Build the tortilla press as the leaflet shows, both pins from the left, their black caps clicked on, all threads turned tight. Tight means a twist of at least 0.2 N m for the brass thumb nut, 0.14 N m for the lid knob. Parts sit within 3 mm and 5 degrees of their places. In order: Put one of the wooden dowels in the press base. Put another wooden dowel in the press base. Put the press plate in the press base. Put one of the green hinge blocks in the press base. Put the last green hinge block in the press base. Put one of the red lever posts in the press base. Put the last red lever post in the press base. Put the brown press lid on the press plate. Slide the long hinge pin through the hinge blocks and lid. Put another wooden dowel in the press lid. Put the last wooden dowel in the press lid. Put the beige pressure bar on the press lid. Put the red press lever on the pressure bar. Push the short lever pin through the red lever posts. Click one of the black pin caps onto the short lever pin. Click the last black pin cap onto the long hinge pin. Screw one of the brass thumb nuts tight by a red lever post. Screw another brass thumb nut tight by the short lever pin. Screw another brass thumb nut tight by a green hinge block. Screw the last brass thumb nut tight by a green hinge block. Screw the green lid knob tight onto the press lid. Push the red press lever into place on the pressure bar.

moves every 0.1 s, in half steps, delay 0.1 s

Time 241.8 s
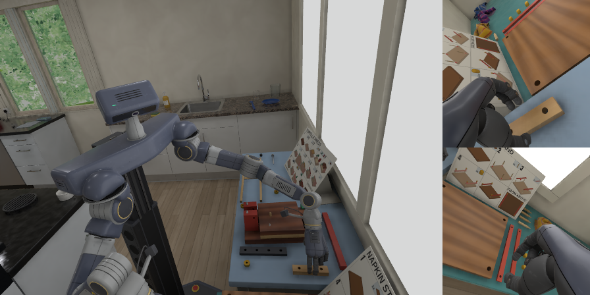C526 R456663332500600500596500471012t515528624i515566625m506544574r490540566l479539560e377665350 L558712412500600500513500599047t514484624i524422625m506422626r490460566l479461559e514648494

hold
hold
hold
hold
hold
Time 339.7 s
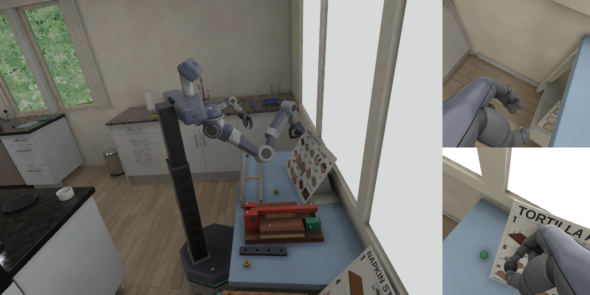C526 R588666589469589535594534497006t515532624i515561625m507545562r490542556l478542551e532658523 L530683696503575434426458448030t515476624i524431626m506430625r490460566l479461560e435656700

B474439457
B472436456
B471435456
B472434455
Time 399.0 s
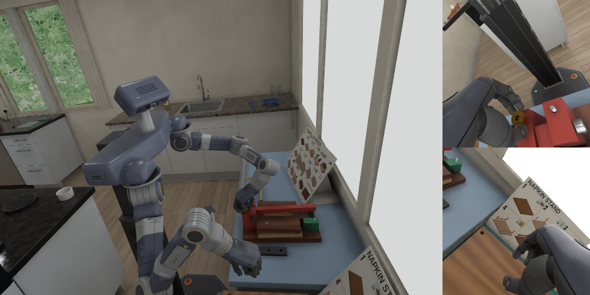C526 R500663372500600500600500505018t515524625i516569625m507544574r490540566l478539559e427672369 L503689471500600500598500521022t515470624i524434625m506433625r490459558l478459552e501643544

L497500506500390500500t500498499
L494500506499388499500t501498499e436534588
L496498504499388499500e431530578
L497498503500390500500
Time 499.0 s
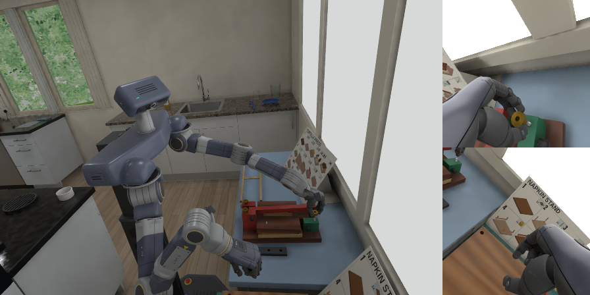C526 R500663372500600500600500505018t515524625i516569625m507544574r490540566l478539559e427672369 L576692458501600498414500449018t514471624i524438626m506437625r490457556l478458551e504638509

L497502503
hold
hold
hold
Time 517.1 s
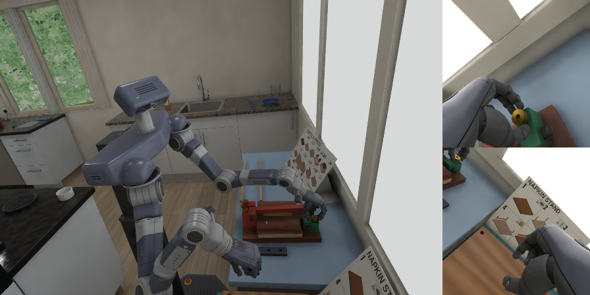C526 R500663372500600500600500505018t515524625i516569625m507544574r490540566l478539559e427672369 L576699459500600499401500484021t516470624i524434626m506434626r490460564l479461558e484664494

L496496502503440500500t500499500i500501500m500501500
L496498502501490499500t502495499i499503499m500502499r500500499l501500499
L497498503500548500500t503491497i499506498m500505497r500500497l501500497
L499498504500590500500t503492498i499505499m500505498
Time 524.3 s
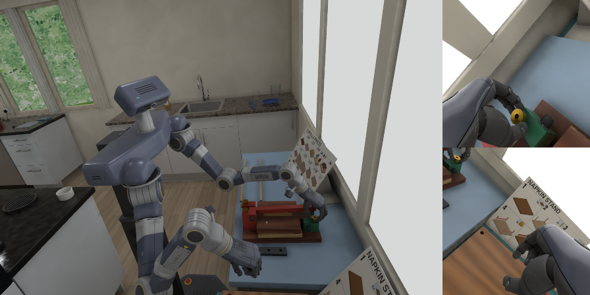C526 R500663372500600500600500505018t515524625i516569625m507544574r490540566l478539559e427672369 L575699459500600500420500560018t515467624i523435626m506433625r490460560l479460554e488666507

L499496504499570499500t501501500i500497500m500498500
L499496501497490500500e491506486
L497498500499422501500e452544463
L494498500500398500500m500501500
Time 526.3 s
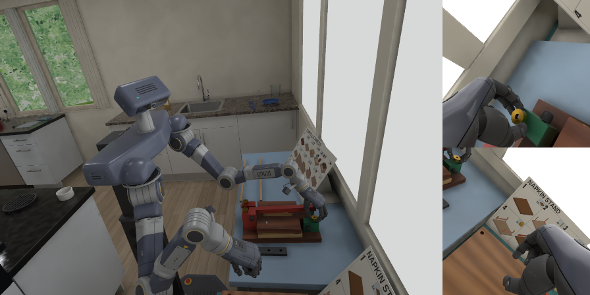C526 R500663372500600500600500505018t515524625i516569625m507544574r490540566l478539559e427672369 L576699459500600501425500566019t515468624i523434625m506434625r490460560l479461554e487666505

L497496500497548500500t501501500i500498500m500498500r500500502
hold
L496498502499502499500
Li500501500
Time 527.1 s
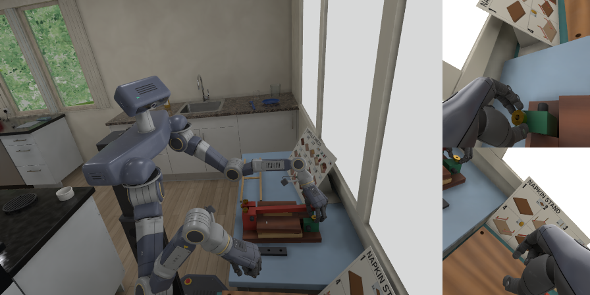C526 R500663372500600500600500505018t515524625i516569625m507544574r490540566l478539559e427672369 L576699459501600499454501589023t516470624i523432625m506432625r490460562l479460556e494659507

L497498500500398500500m500502500
L497498500500398500500t500498499m500502500e462524458
L499498501500398500500t500499500
L499500501500398500500t499501500i500503500m500499500r500500504l500501504
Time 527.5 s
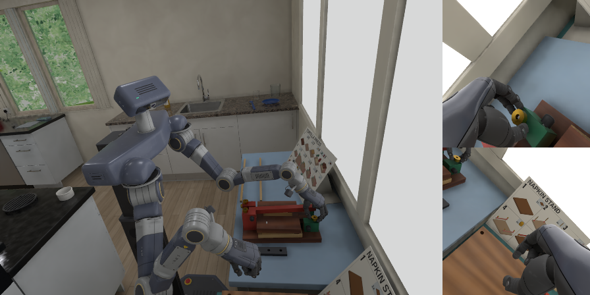C526 R499663372500600500600500505018t515524625i516569625m507544574r490540566l478539559e427672369 L576699459500600500407500537022t516469624i523432625m506433625r490460562l479460556e484668501

L500498500500394500500t499502500i500505500
L499498499501392499500i500505500
L497496500501426499500t500498500i500501500m500501500
Lt500493499i500502499m500503499r500499499l500499499
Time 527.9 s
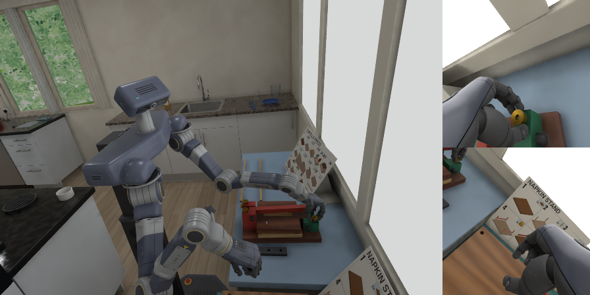C526 R500663372500600500600500505018t515524625i516569625m507544574r490540566l478539559e427672369 L576699458500600499411500454023t515471624i524435626m506432625r490460566l479461560e486658489

L496498507501532501500t501489497i499504498m500506498r500500497l501500497
L496498507500582500500t500493498i499503498m500504499
L496498507500602500500i499504499r500500497l501499497
L497498506500604497500t499493498i499505499r500500497l501500497e497532555
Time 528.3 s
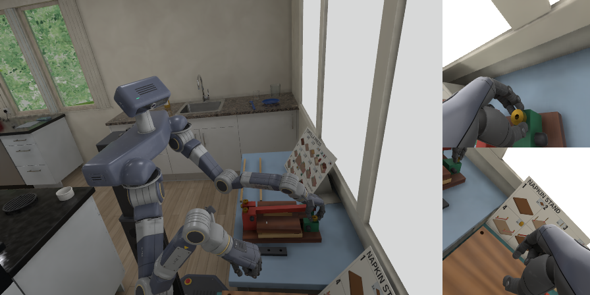C526 R500663372500600500600500505018t515524625i516569625m507544574r490540566l478539559e427672369 L576699459500600500403499476019t517468624i524435625m506434625r491460564l479461557e483664493

L499498504500604497500t498493498i499507499m500504499
L499496504499602499500r500500497l500500498
L500496503499604499500t499496499i500503499m500502499r500500499e545468543
L500498503499606499500t501500500i500500499m500501500r500500501l500500501
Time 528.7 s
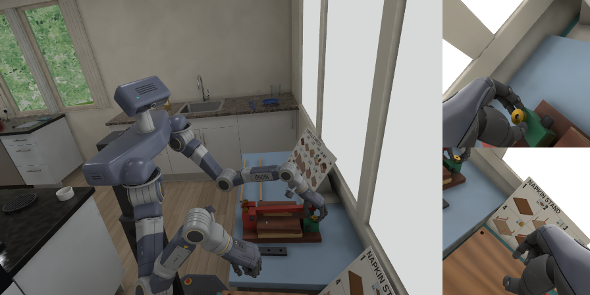C526 R500663372500600500600500505018t515524625i516569625m507544574r490540566l478539559e427672369 L576699459500600500419500558018t516467624i524435626m506434625r491460560l479461554e488666505

L499496504499574499500t501501500i500498500m500499500
L499496501497492500500
L497498500499424501500m500499500e457546478
L494498500499400499500m500501500
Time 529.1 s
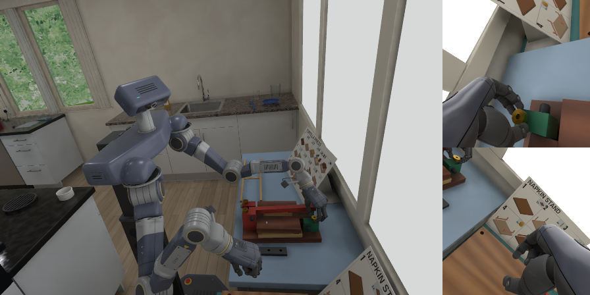C526 R500663372500600500600500505018t515524625i516569625m507544574r490540566l478539559e427672369 L576699459500600500434500575022t516470624i524433625m506433625r491460561l479461555e488665505

L496496502499398499500
L497498500500398500500
L500500500500398500500t499500501i500503500m501500500r499499505l500500504
L500500500500394500500t499498501i500501500
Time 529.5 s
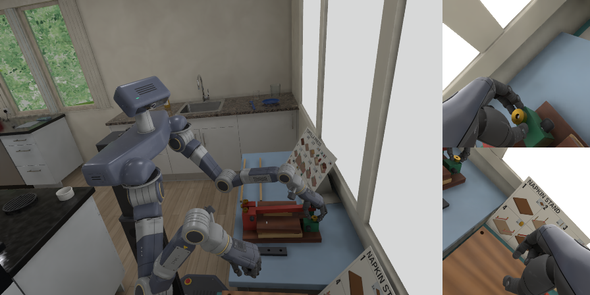C526 R499663372500600500600500505018t515524625i516569625m507544574r490540566l478539559e427672369 L575699459500600499402500519022t516469624i524433625m506432625r491460561l479461555e483668500

L499498501500392500500t499497500
L499494501501426499500t500497499i499502500m500502500r500500501
Lt501493498i499505499m499504499r500500498l500500499
L499498504500532500500t502490496i499507498m499506498r500500497l500500497
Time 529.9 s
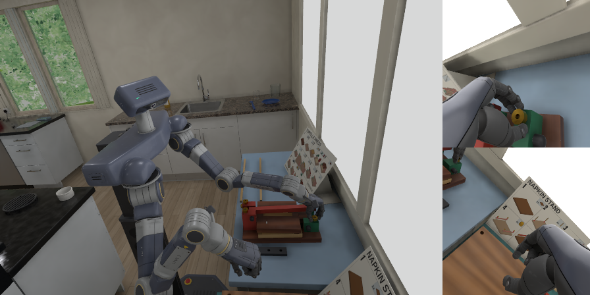C526 R500663372500600500600500505018t515524625i516569625m507544574r490540566l478539559e427672369 L576699459501600500414501450021t515469624i524434626m507433625r490460566l479461559e486658489

L497498506499582501500t502490497r500500497l501500497
L496498507500602500500t501489497i499506499m500505499r500500497
L497498506500604497500r500500497l501499498e496530554
L497498503499604499500t498490497i499507498l500500498
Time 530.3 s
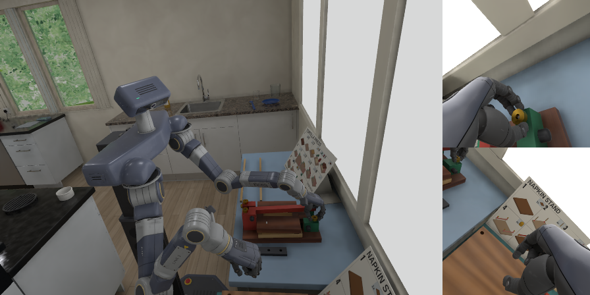C526 R500663372500600500600500505018t515524625i516569625m507544574r490540566l478539559e427672369 L576699459500600500400500495018t517468624i524435625m506434625r490460563l479461556e483667497

L497498503500602500500m500505498r500500497l500500498
L499498501499602499500t499495499i500504499m500503499r500500499l500500499e543472541
L500498503499602499500t501500500i500500501m500501500r500500501l500500501
L499496504499578499500t502501500i500498501m500498500
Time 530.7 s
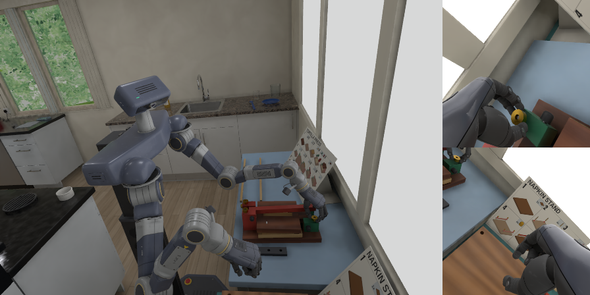C526 R500663372500600500600500505018t515524625i516569625m507544574r490540566l478539559e427672369 L576699459500600501431500573018t516468624i524435625m506435625r490460560l479460554e491663508

L496496502497500500500t501502500i500497500m500497500e498498490
L496498499499428501500e455542466
L494500500499400501500m500499500
L496498502500396500500t499502500m500501500r500500502l501500502
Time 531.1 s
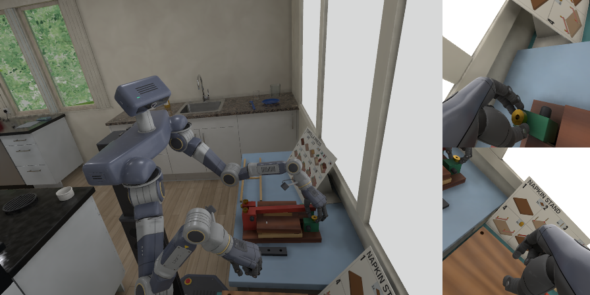C526 R500663372500600500600500505018t515524625i516569625m507544574r490540566l478539559e427672369 L576699459500600500429500571023t518470624i524433626m506432625r490460561l479461555e488665505

L499498501500396500500m500502500
L500498500500396500500t497499500i500503500r500500504l500500504
L500498500500394500500t498496500i500507500m500501500
L499498501501392499500
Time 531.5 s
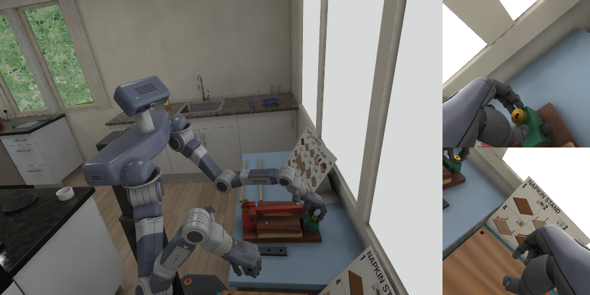C526 R500663372500600500600500505018t515524625i516569625m507544574r490540566l478539559e427672369 L575699459499600499400499502024t516472624i524432626m506432626r490460564l479461558e483667497

L497496503503420497500t500496500i499501499
Lt500498499i499504498m500502499
L496498504500526500500t501494498i498507498m500504499r500500499l500500499
L496498504499578501500t501491497i499510498m500505498r500500497l501500497
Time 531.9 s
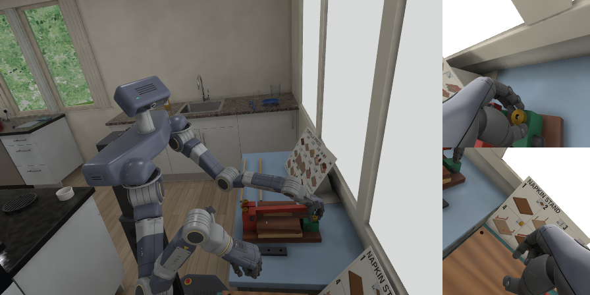C526 R500663372500600500600500505018t515524625i516569625m507544574r490540566l478539559e427672369 L576699459501600500414501449020t515469625i524434626m506433625r490460566l478461560e486658489

L497498506500602500500t501489497m500505498
L497498506500604497500t500490497r500500497
L496498504499604499500r500500497l501500498
L497496503500604500500t499491497l500500498
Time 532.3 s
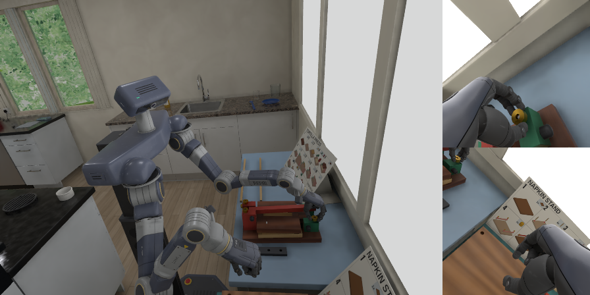C526 R500663372500600500600500506018t515524625i516569625m507544574r490540566l478539559e427672369 L576699459500600500401500512017t516468624i525435626m506435625r490460563l479461557e482668498

L499496501499604499500t499495499i498506499m500503500r500500499l500500499e545472546
L497496503499606499500t500499500i500501500m500501500r500500501l500500501
L499496504499580499500t501501500i500498500m500499500r500500502
L497496500499502499500t501502500i500497500m500498500
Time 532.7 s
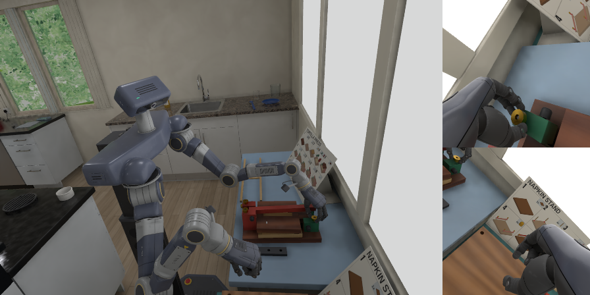C526 R500663372500600500600500505018t515524625i516569625m507544574r490540566l478539559e427672369 L576699459500600501438499578018t515468624i525435626m506434625r490460561l479461555e490663507

L494498500497430500500e457544481
L494498500499400499500
L496496502499396499500
L499498501500398500500m500500499
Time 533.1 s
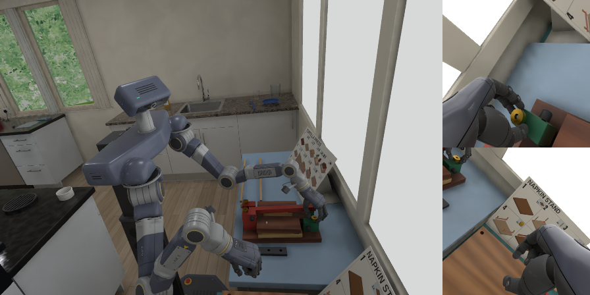C526 R500663372500600500600500505018t515524625i516569625m507544574r490540566l478539559e427672369 L575699459500600500417500555023t516470624i525433626m506432625r490460563l479461556e485667504

L501500501500398500500t499499500i499506499m500501499r500500503l500500503
L500498500500394500500t499496500i499505499
L497498500500392500500t499497500i499504499m500499500
L499496501501422499500t500501500i499503499
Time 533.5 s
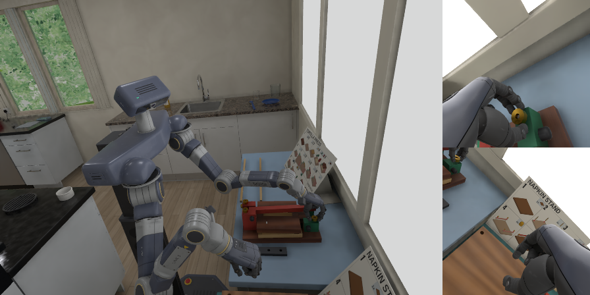C526 R500663372500600500600500505018t515524625i516569625m507544574r490540566l478539559e427672369 L576700459500600499402500482021t515469624i525434626m506432625r491460565l479461559e483665495

Lt501498499i499506499m500501500
L497498506500526500500t501494498i499507498m500504499r500500497l500500497
L496498507499576501500t501492498
L496498507500602500500t500492498i499507498m500503499l501500497
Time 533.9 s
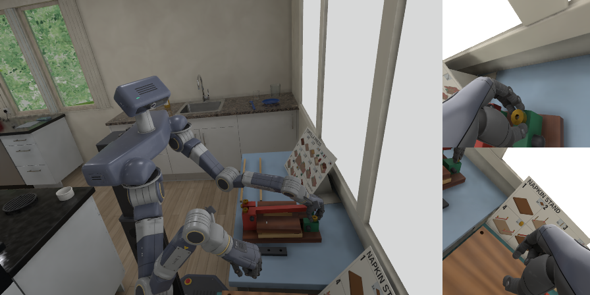C526 R500663372500600500600500505018t515524625i516569625m507544574r490540566l478539559e427672369 L576699459500600500406500465019t516468624i524436626m506433624r491460564l479461558e484664494

L496498504500606497500t499491498i498508498r500500497l501499498e493538557
L496496504499604499500l501499498
L499496504499604499500r500500497l500500498
L499496504499604499500t500496499i499506499r500500499l500500499e539474543
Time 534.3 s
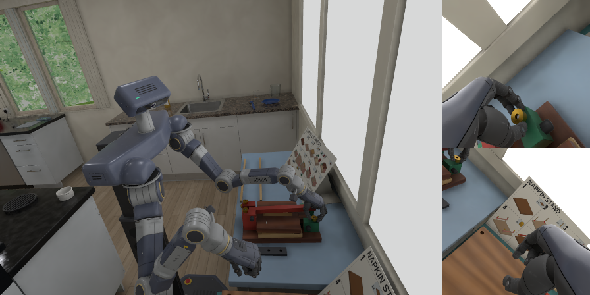C526 R500663372500600500600500505018t515524625i516569625m507544574r490540566l478539559e427672369 L575699459499600501408499540018t516467624i524435626m506432624r491460561l479460555e485668504

L499496504499602499500t501499500i500501500m500501500r500500501l500500501
L499496504497594497500t501501500i501498500m500499500
L499496501496558499500t500502500m500498500
L499496501
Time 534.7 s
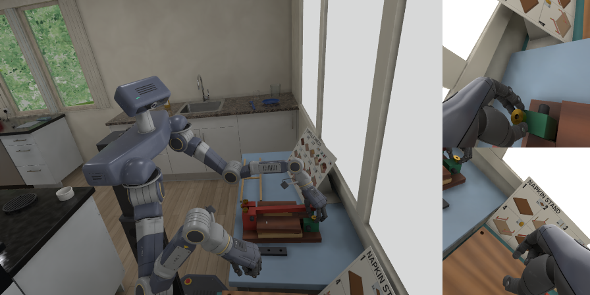C526 R500663372500600500600500505018t515524625i516569625m507544574r490540566l478539559e427672369 L576699459500600501450499587019t517468624i524434626m506432625r491460561l479460555e493660508

Li500499500m500500499
Lm500503500
Lm500504500
hold
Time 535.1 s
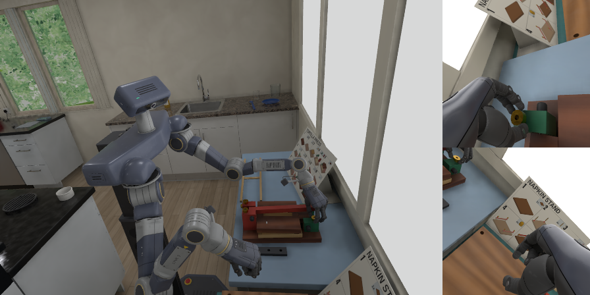C526 R500663372500600500600500505018t515524625i516569625m507544574r490540566l478539559e427672369 L576699459500600500458500591022t516469624i525433626m506432624r491460561l479460555e495657508

hold
L499498501m500502500
hold
Lm500502500
Lt500499499m500502499
Lt500498499
L499500501500472500500m500502499
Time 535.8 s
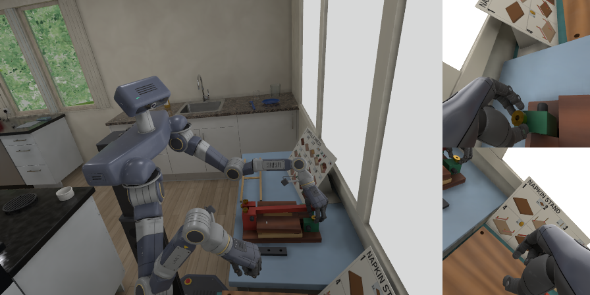C526 R500663372500600500600500505018t515524625i516569625m507544574r490540566l478539559e427672369 L576699459500600499458501591022t516470624i525433626m506435625r491460561l479460555e495657508

L499500501500430500500e456552480
L497500500500404500500
L496500502500398500500
L497498500500398500500t500498500
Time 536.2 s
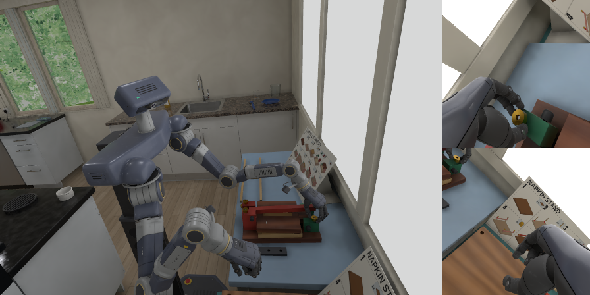C526 R500663372500600500600500505018t515524625i516569625m507544574r490540566l478539559e427672369 L576700459500600500418500557021t516470624i525433626m506435624r491460561l479460555e487666505

L499498499500398500500
L499500499500396500500t500502501i499508500m501499501r499500505l500501504
L499500499501394501500i499508499m501498501
L499496499503400500500i499506499
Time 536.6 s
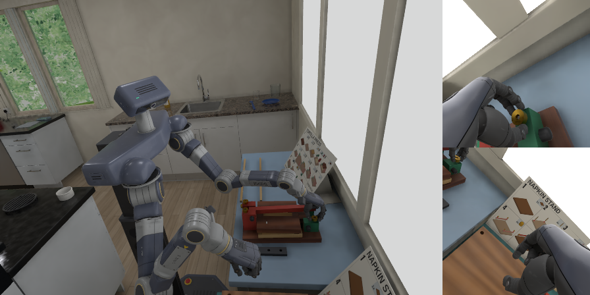C526 R500663372500600500600500505018t515524625i516569625m507544574r490540566l478539559e427672369 L576700459500600499401500484021t515471624i525435627m506434625r490460564l479461558e483667497

L496496502501438499500t500495499m500501500r500499500
L496496504501490499500t501490498i499504498m499504499r500499498l500500498
L494498506500546500500t501488497i498506498m499506498r500500497l501500497
L496498507500586500500r500500497
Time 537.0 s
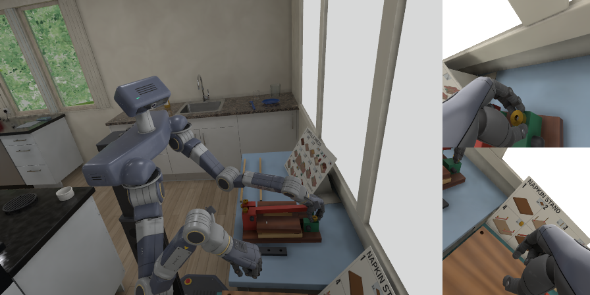C526 R500663372500600500600500505018t515524625i516569625m507544574r490540566l478539559e427672369 L576700458500600500407500462018t516469624i524437626m506435625r490460564l479461558e485661492

L496498507500602500500t500490497i498508498m500505498r500500497l501499497
L497498506500604500500t499490497r500500497
L499498507499604499500t498491497i499509497r500500497l500500498
L499496507499604499500l500500498
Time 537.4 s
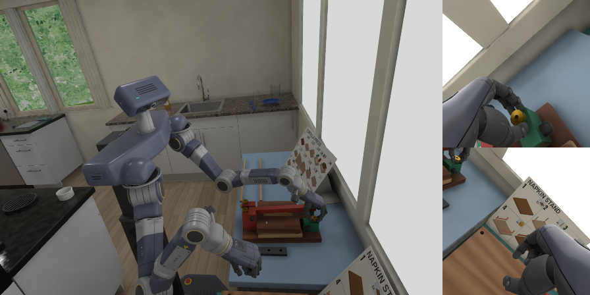C526 R500663372500600500600500505018t515524625i516569625m507544574r490540566l478539559e427672369 L576700459499600500404499527017t516468624i524437626m506435625r490460561l479460555e483668500

L500496506500602497500t499496499i500504499m500502499r500500499l500500499e546466544
L500496506499602499500t501500500i500499500m500499500r500500501l500500501
L500496506497564497500t501501500i500497500m500498500
L500496503497482497500t500502500i499497500m500497500e487512485
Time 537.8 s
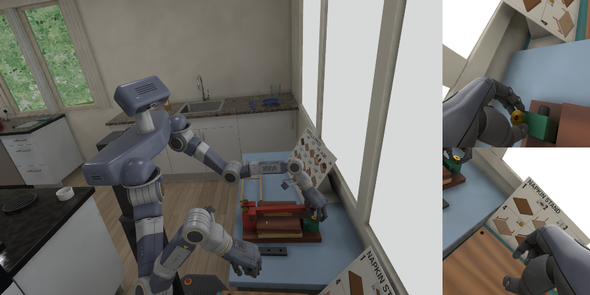C526 R500663372500600500600500505018t515524625i516569625m507544574r490540566l478539559e427672369 L576700459500600501446499584020t517470624i524436626m506434625r490460560l478460554e492661508

L499498501499420499500r500500501e450548463
L496498502499400501500m500501500
L496496502500398500500
L499496501500398500500
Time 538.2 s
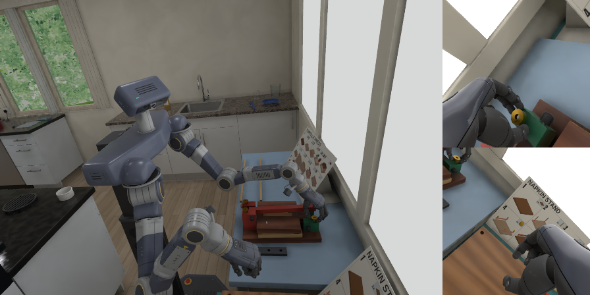C526 R499663372500600500600500505018t515524625i516569625m507544574r490540566l478539559e427672369 L576700459499600500410500544023t516471624i524433626m506433625r490460561l478460555e485667503

L500500500500398500500t499498500i500502499m500502500r500500505l501501504
L499500499500394500500t499496500m500504500
L499498499500396500500
L497496500501430499500t499500500m500499500
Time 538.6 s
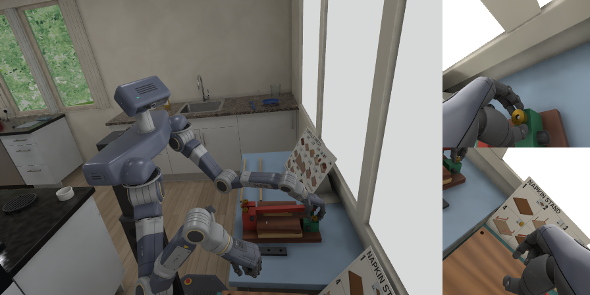C526 R500663372500600500600500505018t515524625i516569625m507544574r490540566l478539559e427672369 L576700459500600499409499460020t514470624i524434625m506436625r490460566l479461559e485660491

L496496502501478499500t502495498i500503499m500500499r500499499
L497498503500536500500t503491497i499505499m500503498r500500497l500500498
L499498504499584501500t502493498i499504499
L499498504499604499500r500500497l501500497
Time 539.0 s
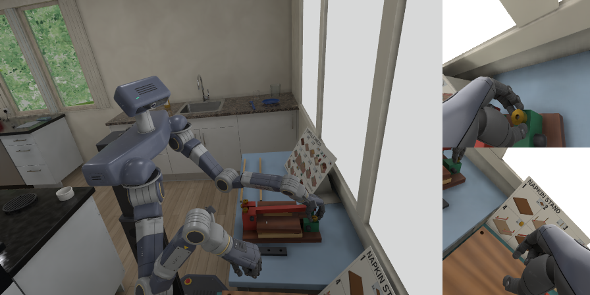C526 R500663372500600500600500505018t515524625i516569625m507544574r490540566l478539559e427672369 L576700459500600500405500468019t516469624i524434625m506435624r490460564l479461558e485661491

L497498503500604497500t500493498r500500497
L497496503501602499500t500492498i500505499r500500497l501499497
L499498501500602500500t500491498i500506499r500500497e531488543
L499496501499604499500t500496499i500503500m500502500r500500499l500500499e549468547
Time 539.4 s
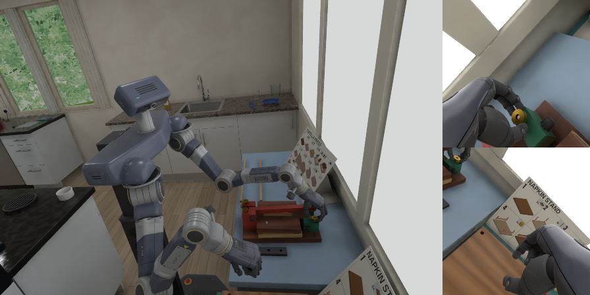C526 R500663372500600500600500505018t515524625i516569625m507544574r490540566l478539559e427672369 L576700459500600500410500544019t516469624i524434625m506436624r490460561l479461555e483668500

L497496503499606499500t501500500i500499500m500499500r500500502l500501501
L497496503499566499500t500501500i499498500r500500502
L496498499497484500500l500500502
L494500500499420501500e454546476
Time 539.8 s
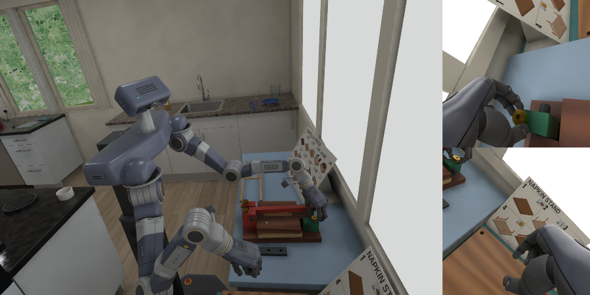C526 R500663372500600500600500505018t515524625i516569625m507544574r490540566l478539559e427672369 L576699460500600500446500584021t516470624i523433625m506435624r491460562l479461555e493660507

L492500500500398500500i500501500
L494498500500396500500t501499500i500502500m500501500
L499498501500396500500
L499500501500396500500t499498500i501500500m500499500r499500504l500500503
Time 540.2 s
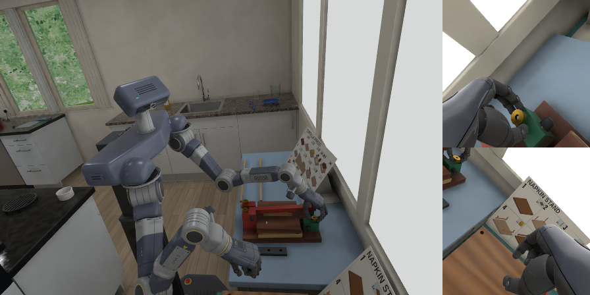C526 R500663372500600500600500505018t515524625i516569625m507544574r490540566l478539559e427672369 L576699459500600499401500517022t516470624i523433626m506433625r491460562l479461556e483668500

L499500501500394500500t499496500
L497498500500396500500t500498499i500502499m500501500
L497496500501430499500t501494498i499504499m500504499r500499499l500500499
L499496501503476497500t501491497i499506498m500506498r500500497l501500497
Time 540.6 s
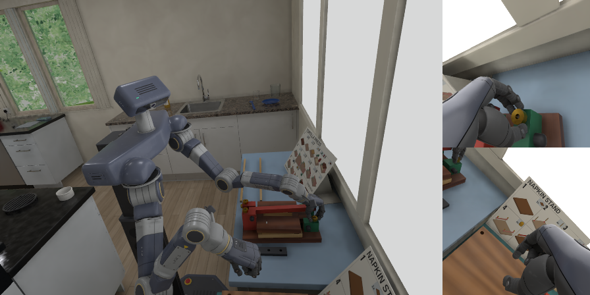C526 R500663372500600500600500505018t515524625i516569625m507544574r490540566l478539559e427672369 L576700458500600499413500451020t515468624i524434625m506433625r490460566l478461559e486658490

L499498504503536500500t501493498i499505499m500504499
L497498506500584500500t501495499m500503499r500500497l501499497
L497496506500604500500i500503500r500500497
L497496506500604500500t499493498i500504499l500500498e498530554
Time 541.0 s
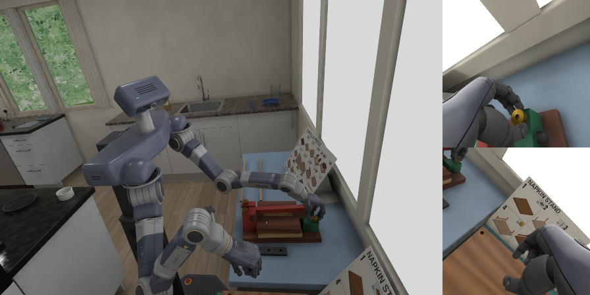C526 R500663372500600500600500505018t515524625i516569625m507544574r490540566l478539559e427672369 L576700459500600500400500497019t516468624i524434625m506434625r490460562l479460555e483667497

L499498504499602499500t498492498i499505499m500504499r500500497l500500498
L499498501499602499500i499506499l500500498
L499496501499602499500t500496499i500503499m500502499r500500499l500500499e543466541
L499496504499602499500t501500500i500499500m500499500r500500502l500500501
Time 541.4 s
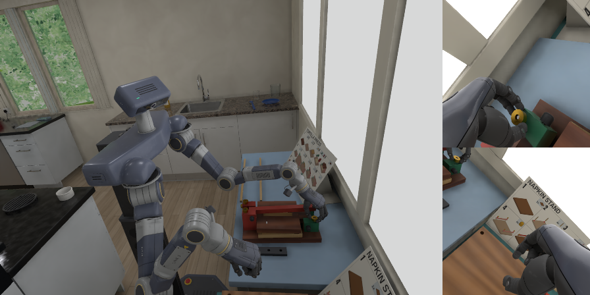C526 R500663372500600500600500505018t515524625i516569625m507544574r490540566l478539559e427672369 L576700459500600500420500560018t515468624i524435625m506434625r490460559l479460553e485668504

L499496504499570499500t501501500i500497500m500498500r500500502
L497498500499490499500m500499500e493506487
L496498499500424500500e452546463
L494500500499400501500m500502500
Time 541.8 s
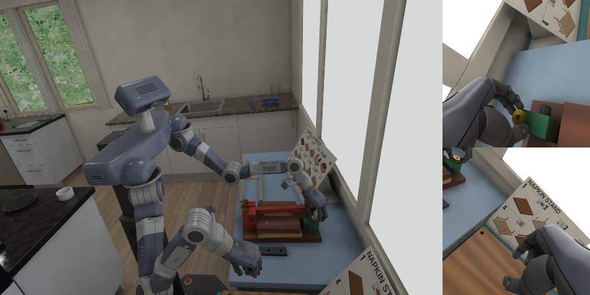C526 R500663372500600500600500505018t515524625i516569625m507544574r490540566l478539559e427672369 L576700459500600500435500576022t516470624i524433625m506433625r490460561l478460554e491662507

L496498502499396501500
L499500501500396500500
L499500501501396499500t499499500i500502500m501500500r500500505l501501505
L497500500500392500500t499497500i500505500
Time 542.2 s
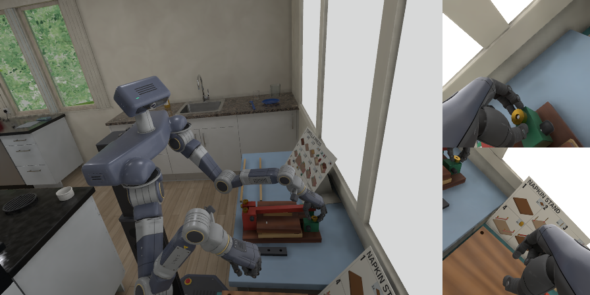C526 R500663372500600500600500505018t515524625i516569625m507544574r490540566l478539559e427672369 L576700459500600499400500500022t516470624i524433625m506433625r490460562l479461555e483667497

L499498499500392500500i500501500
L497496500501426499500t500501500i499501500
Lt502496499i499502499m499503499
L499498504501530499500t502492498i499505499m499505499r500500497l500500498
